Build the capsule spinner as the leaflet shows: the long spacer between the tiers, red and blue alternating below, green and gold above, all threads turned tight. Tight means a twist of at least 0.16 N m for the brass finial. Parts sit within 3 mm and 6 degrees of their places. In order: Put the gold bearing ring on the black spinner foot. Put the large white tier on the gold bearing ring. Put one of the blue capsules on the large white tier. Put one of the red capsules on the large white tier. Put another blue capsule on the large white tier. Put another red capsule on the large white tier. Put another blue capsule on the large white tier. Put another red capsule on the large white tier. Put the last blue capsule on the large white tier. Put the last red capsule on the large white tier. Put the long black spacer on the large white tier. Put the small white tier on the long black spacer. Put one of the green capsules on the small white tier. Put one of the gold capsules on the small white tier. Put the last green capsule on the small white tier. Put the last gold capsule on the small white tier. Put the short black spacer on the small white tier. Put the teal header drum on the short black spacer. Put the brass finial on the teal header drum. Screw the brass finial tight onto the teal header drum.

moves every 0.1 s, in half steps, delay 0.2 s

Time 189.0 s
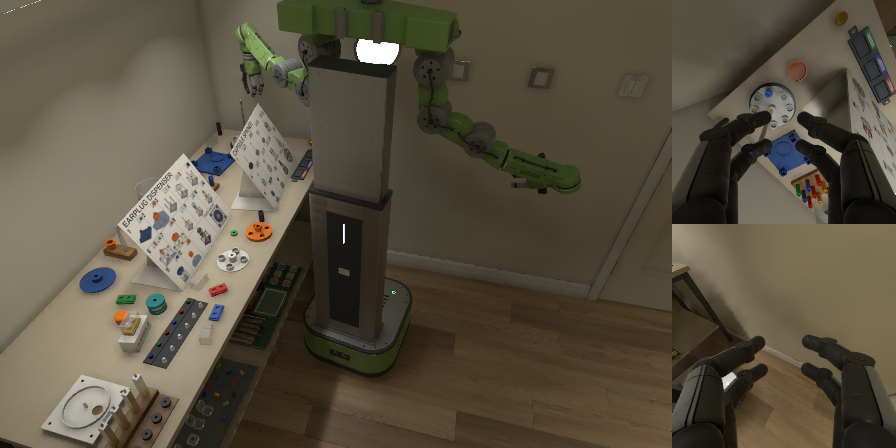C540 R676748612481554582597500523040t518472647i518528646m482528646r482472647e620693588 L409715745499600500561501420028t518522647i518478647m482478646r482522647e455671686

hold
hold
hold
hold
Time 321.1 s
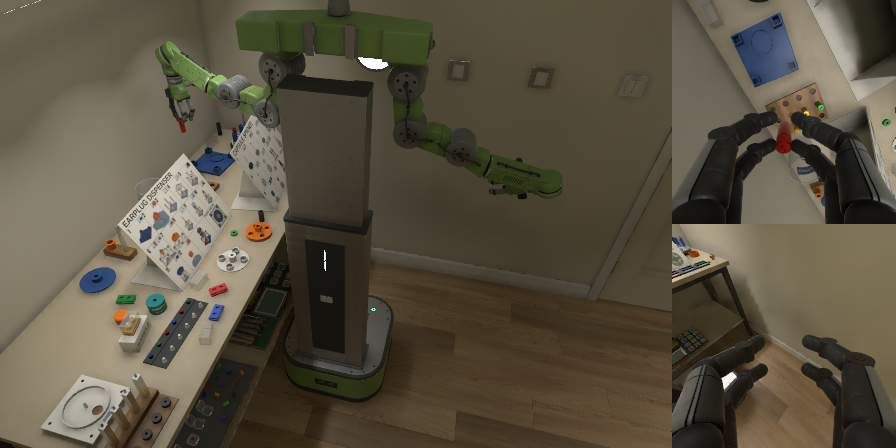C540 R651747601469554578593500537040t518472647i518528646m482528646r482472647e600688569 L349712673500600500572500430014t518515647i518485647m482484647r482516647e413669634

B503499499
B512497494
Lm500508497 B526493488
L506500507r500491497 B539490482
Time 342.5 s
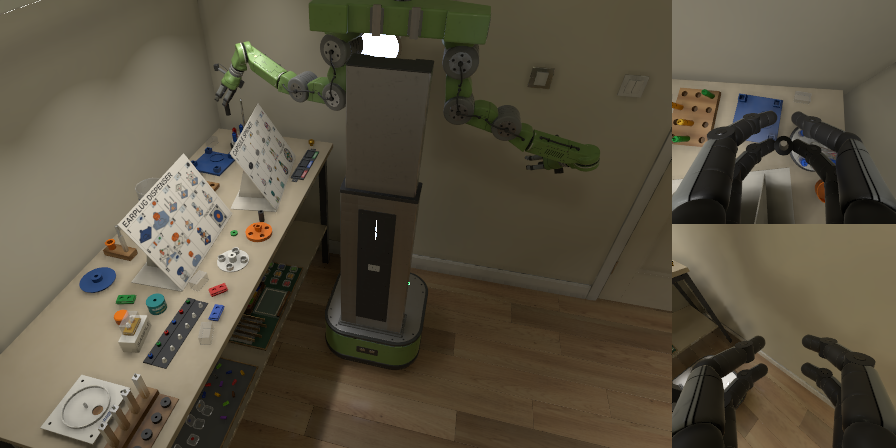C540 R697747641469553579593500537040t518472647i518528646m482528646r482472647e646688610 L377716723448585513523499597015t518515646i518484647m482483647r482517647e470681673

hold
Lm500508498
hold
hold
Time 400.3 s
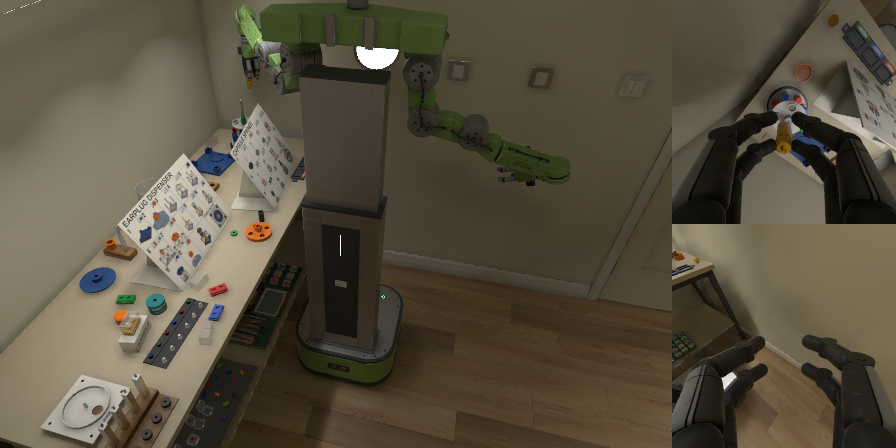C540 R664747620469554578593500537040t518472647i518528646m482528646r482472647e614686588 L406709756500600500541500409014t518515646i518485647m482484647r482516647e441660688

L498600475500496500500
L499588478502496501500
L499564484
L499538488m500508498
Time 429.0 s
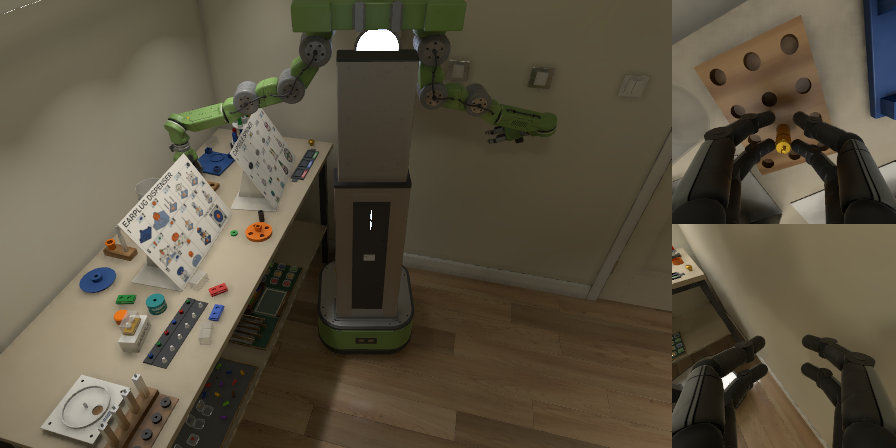C540 R671747693450554568581500559040t518472647i518528646m482528646r482472647e630686650 L348772651500600500565500576012t518514646i518486645m482484646r482516646e420682651

Lt500508504i500490505m500501501r500500501
Lt500508504i500489505r500501501
Lt500507503m500501501
Lm500502500
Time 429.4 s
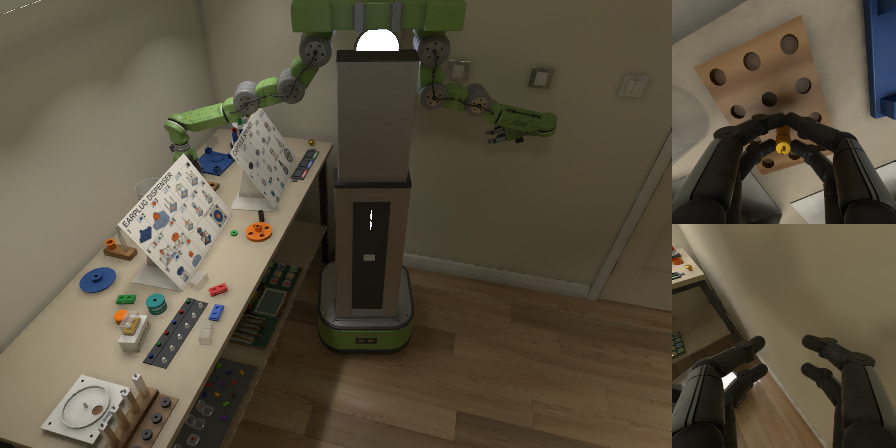C540 R671747693450554568581500559040t518472647i518528646m482528646r482472647e630686650 L348772651500600500565500576002t518510645i518492644m482483647r482516647e420682651

L501496498
L501492498m500503499r500498499
L500482500e508508499
L502468501e513510500
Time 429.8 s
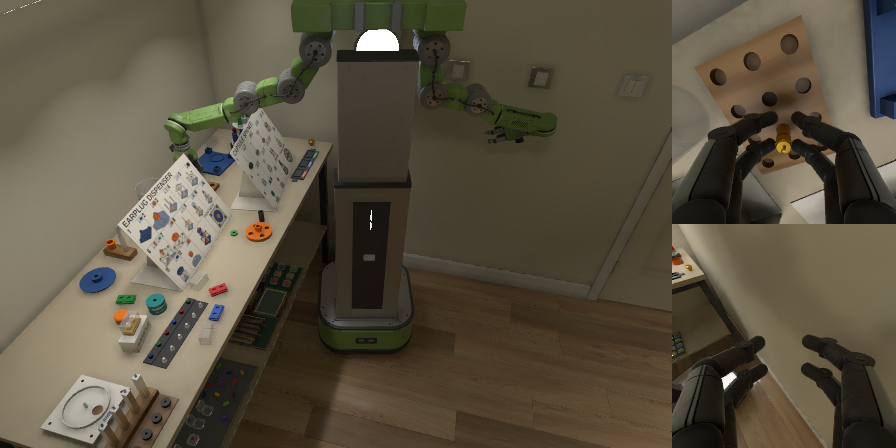C540 R671747693450554568581500559040t518472647i518528646m482528646r482472647e630686650 L348771651500600500565500576014t518515647i518485646m482483647r482517647e420682651

L506456512500498500500m500503499r500497499e518508507
Re500500500 L510448532500492500500m500504499e520496514
L518450554501486498500
L523450573501480498500r500496499
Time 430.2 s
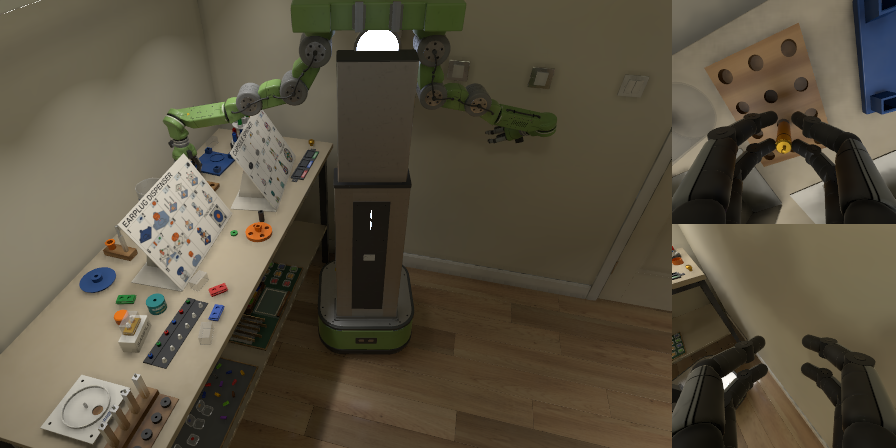C540 R671747693450554568581500559040t518472647i518528646m482528646r482472647e630686650 L348764652499600500564501577014t518515647i518485646m482484647r482517647e424683652

L527454584501478498500m500504498
L529454588500476500500
L529454588498476499500
L528454587500476497500r500495499
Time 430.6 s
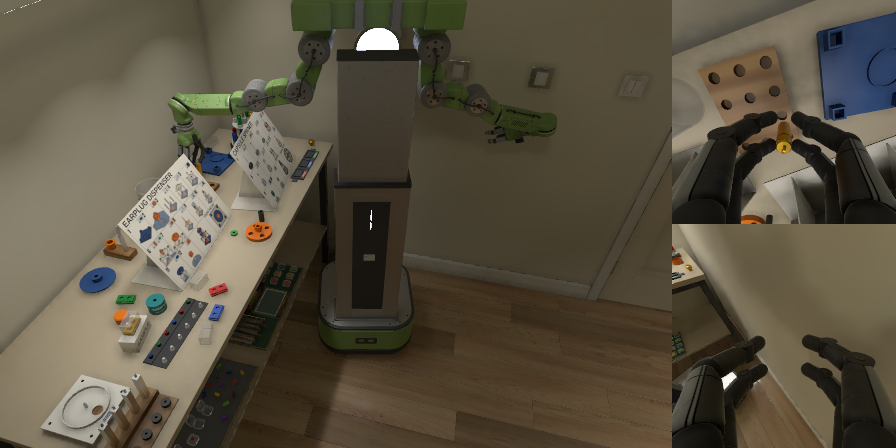C540 R671747693450554568581500559040t518472647i518528646m482528646r482472647e630686650 L353754668499600500553500585014t518515647i518485646m482484647r482517647e430681659

L528456587501478498500
L528462589501482498500m500504499
L530468594501488498500r500495498e510492539
L530478596501492498500r500494498e507500542
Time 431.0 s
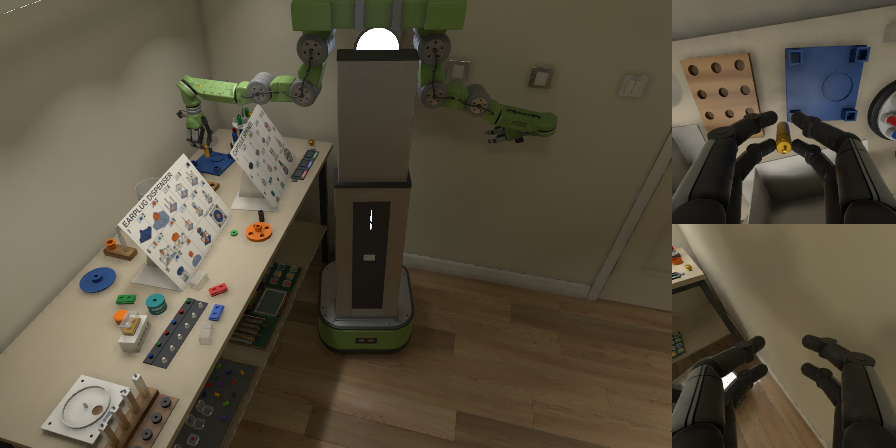C540 R671747693450554568581500559040t518472647i518528646m482528646r482472647e630686650 L359745686499600500538501592014t518515647i518485646m482484647r482516647e433677666

L530484599501494498500m500505499e506496543
L529484601
L530486599501498498500
L533488599500498500500m500506498
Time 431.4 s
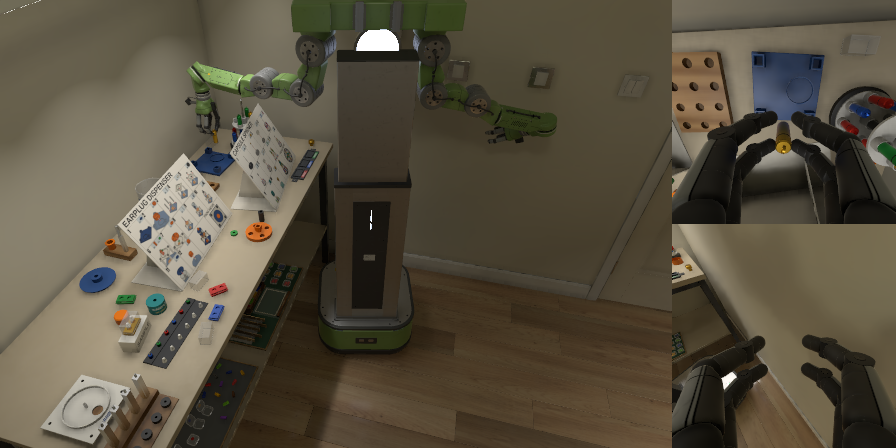C540 R671747693450554568581500559040t518472647i518528646m482528646r482472647e630687650 L365740706500600500533500594014t518515647i518485646m482484647r482516647e435675675

Re500498500 L533486599500496500500r500494498e503494551
Re500496500 L532484600e500494551
L530486599503498500500m500506498
L529484598503498500500
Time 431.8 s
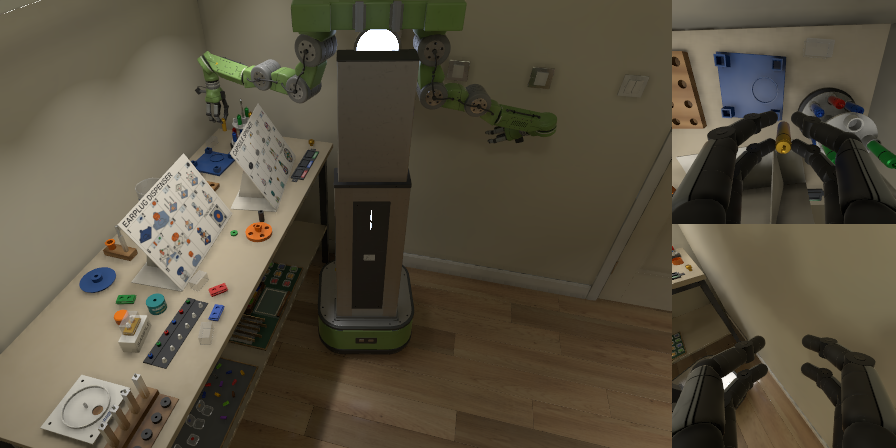C540 R671747694450554568581500559040t518472647i518528646m482528646r482472647e630687650 L372738727500600499531501595014t518515647i518485646m482484647r482516647e435673686

L526488583
L521490560502498501500m500507497r500494497
L512494536
L506494515
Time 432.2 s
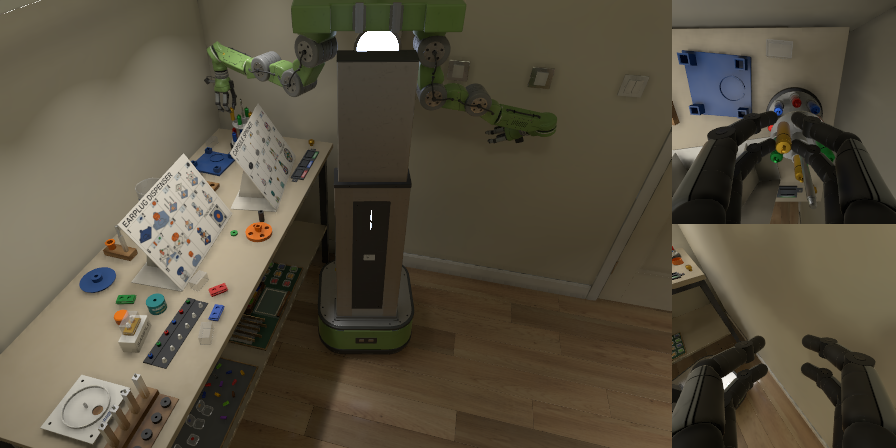C540 R671747694450554568581500559040t518472647i518528646m482528646r482472647e630686650 L377736746500600500530500595014t518515647i518485646m482484647r482516647e434667696

L502496504r500493498
hold
Lm500507498
hold
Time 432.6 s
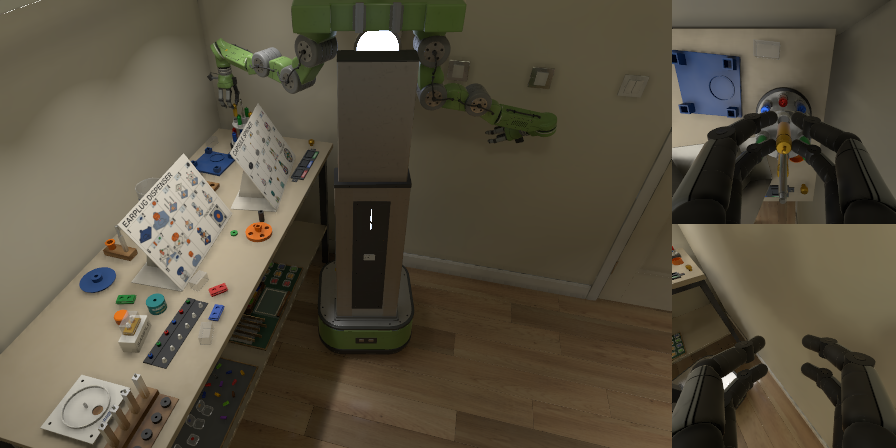C540 R671747693450554568581500559040t518472647i518528646m482528646r482472647e630686650 L378735750500600500529500596014t518515647i518485646m482484646r482516646e434666697

Lr500492498
hold
hold
L499498494
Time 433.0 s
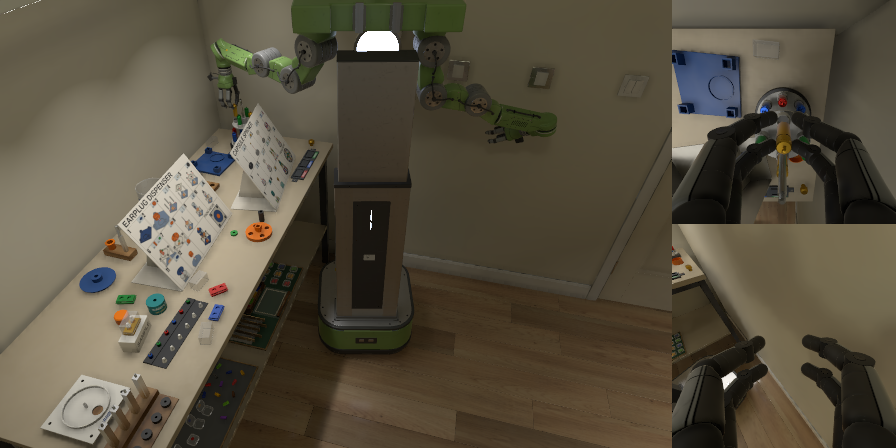C540 R671747694450554568581500559040t518472647i518528646m482528646r482472647e630686650 L378735750500600500529500596014t518515647i518485646m482484647r482516647e434667697

Lr500492497
hold
Lm500508498
hold
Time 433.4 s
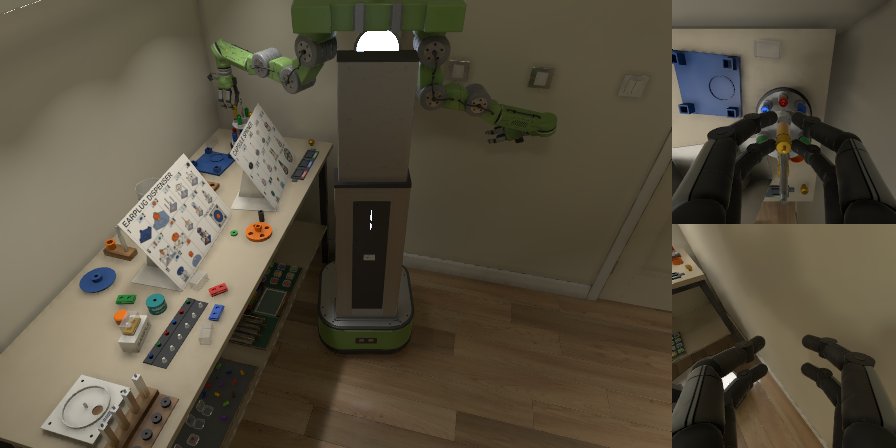C540 R671747693450554568581500559040t518472647i518528646m482528646r482472647e630686650 L378735750500600500529500596014t518515647i518485646m482484647r482516647e435667697

hold
L498502499
L498506499r500492497
L498510499
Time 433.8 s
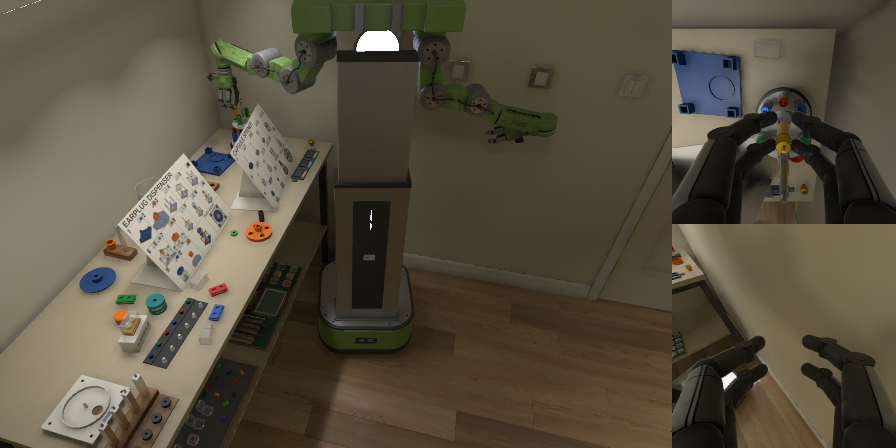C540 R671747694450554568581500559040t518472647i518528646m482528646r482472647e630686650 L378735750500600500529500596014t518515647i518485646m482484647r482516647e434667697

L500512500m500509497
L500514500
L501518498t500497500i500502500m500506498r500496499
L501518498t500495500i500505500m500503499r500499500
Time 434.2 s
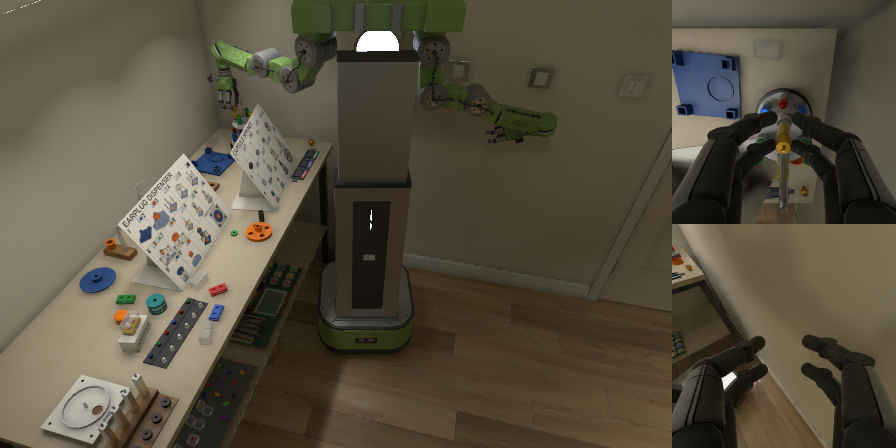C540 R671747694450554568581500559040t518472647i518528646m482528646r482472647e630686650 L378737750500600500529500596014t518515647i518485646m482484647r482515647e434667698

L500516497t500495500m500502499
L500512497500498500500t500495500i500505500r500499499
L500506497t500495500i500505500
L500502497500496500500t500495500i500505500m500501499
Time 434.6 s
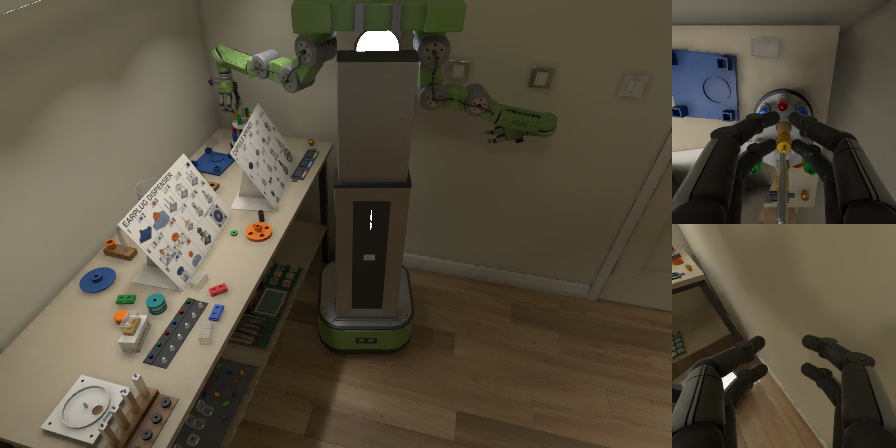C540 R671747694450554568581500559040t518472647i518528646m482528646r482472647e630686650 L378741750500600500529500596005t518510647i518489646m482484647r482517647e434669698

Lt500496500i500505500m500501500r500499500
Lt500498499i500503499m500505499r500496499
Lt500494496i500509495m500511496r500489496
Lt500498498i500504497m500506498r500494498
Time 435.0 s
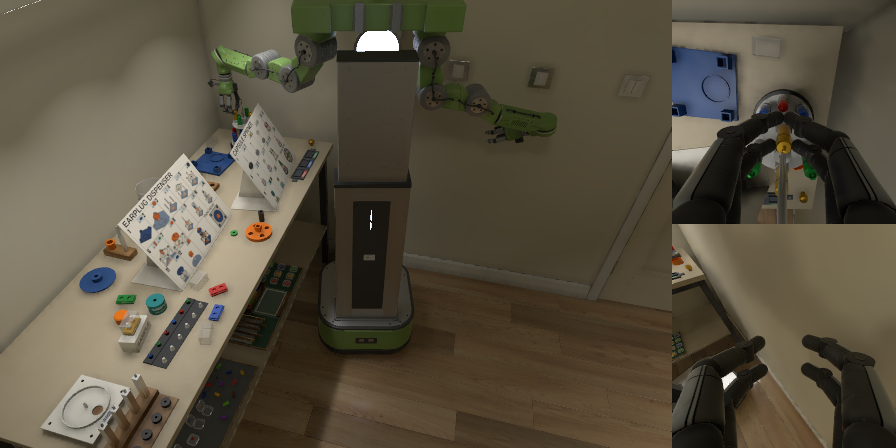C540 R671747694450554568581500559040t518472647i518528646m482528646r482472647e630686650 L378742750500600500527500596000t518506647i518492647m482483647r482517647e434669698

hold
L500498497m500505498
L501498496
hold
L501498496
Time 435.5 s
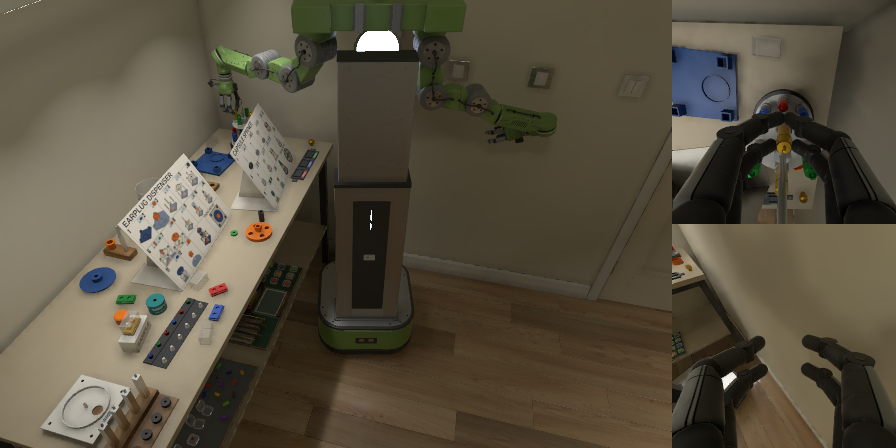C540 R671747694450554568581500559040t518472647i518528646m482528646r482472647e630686650 L378742750500600500527500596000t518506646i518493646m482484647r482516647e434669698

L500498497502498501500i500503499
Lt500502500i500499500m500503499r500497499
Lt500510501i500491501m500498500r500502500
L500498497t500515501i500486501m500494500r500505500
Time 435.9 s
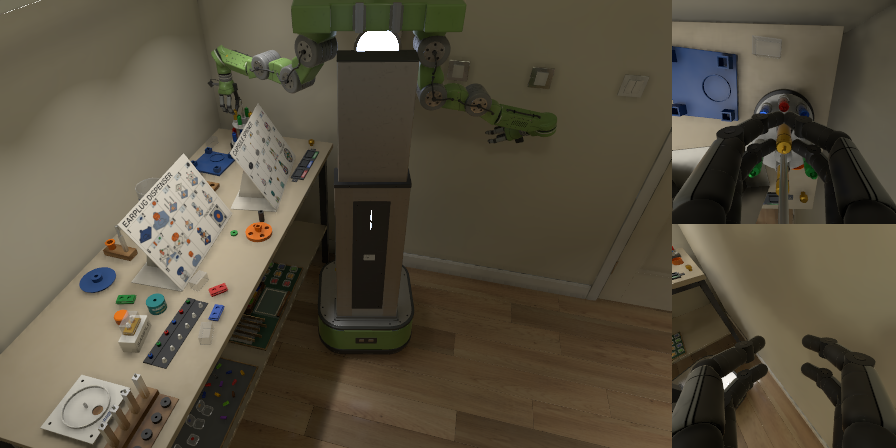C540 R671747694450554568581500559040t518472647i518528646m482528646r482472647e630686650 L378742750499600500527500596000t518506646i518493646m482484647r482516647e434669697

Li500487501m500494500r500505500
Li500491500m500495500r500504500
hold
Lm500499500
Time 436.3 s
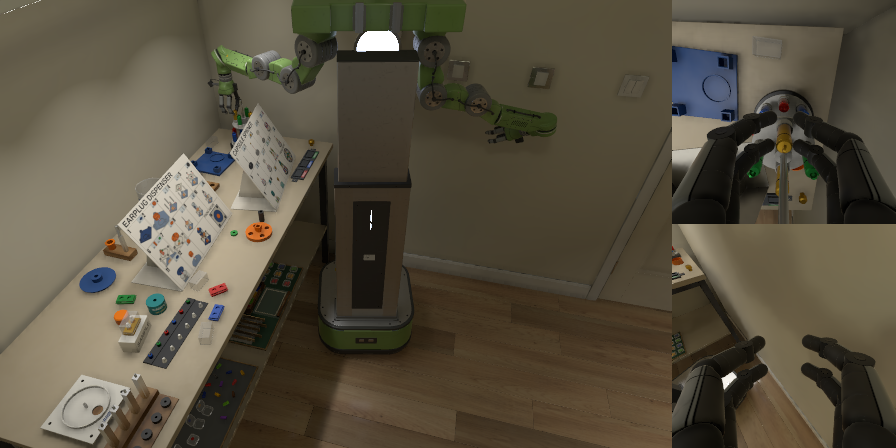C540 R671747694450554568581500559040t518472647i518528646m482528646r482472647e630686650 L378742750499600500526500596023t518520647i518481647m482479647r482521647e434669697

hold
hold
L501490498
L501478498
L501456496e503488497
